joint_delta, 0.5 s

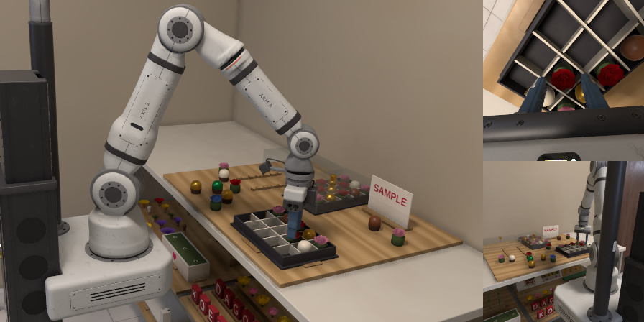R joints 28 15 120 0 44 17, 438 -202 847, 1 0 -100, 71 71 1, 50. Torso joints 362. Base. Camera -265 -1177 1404, 46 83 -31, 88 -47 6

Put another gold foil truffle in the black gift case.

R402438547499515599500 B500500500
